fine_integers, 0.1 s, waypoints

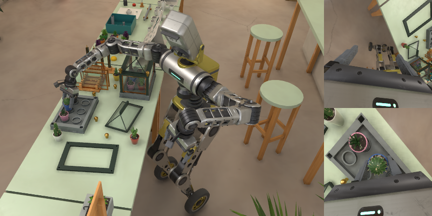R 539 -471 82, 33 9 -94, 26 -97 0, 50. L 420 375 382, 0 -26 -97, 0 -97 26, 110. Base. Camera 994 979 1315, -48 -58 -66, -79 61 4
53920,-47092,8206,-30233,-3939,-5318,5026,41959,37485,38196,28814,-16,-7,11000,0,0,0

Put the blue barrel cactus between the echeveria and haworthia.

53534,-46947,8206,-30272,-3942,-5301,4016,41944,37488,38204,28868,4,3,11000,-33,6,-2
